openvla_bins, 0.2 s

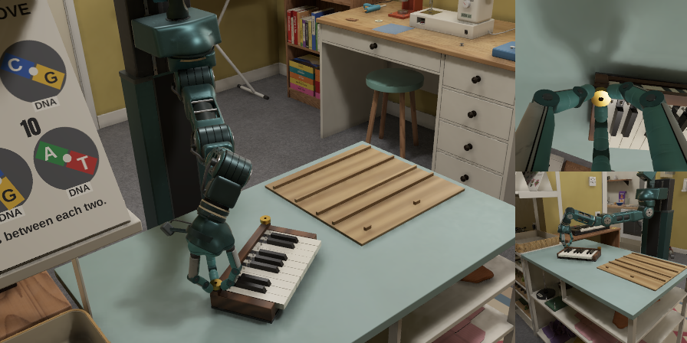R -86 227 1225, 7 88 48, 72 -37 58, 19, tips 0 -18 151, 15 9 152, -15 9 152. Base. Camera 836, -6 -88 -47

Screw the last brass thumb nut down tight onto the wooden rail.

128 128 128 128 130 129 7 128 128 128 128 128 128 128 128 128 128 128 128
